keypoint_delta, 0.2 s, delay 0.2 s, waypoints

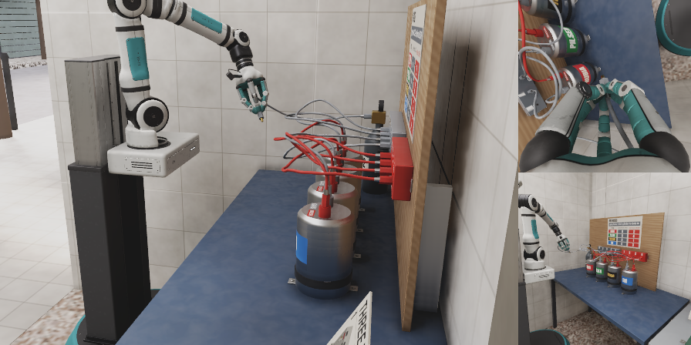R -1 298 1719, 30 87 -39, 7 38 92, 10, tips 0 -7 145, 10 -2 147, 11 13 146, -10 12 146, -10 -1 147. Base. Camera 635, 0 29 96, 100 0 0

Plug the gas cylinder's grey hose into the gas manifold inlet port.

R525474499539484505531481486t500510494i482505488m489487490r510488491l519504488 B500500500
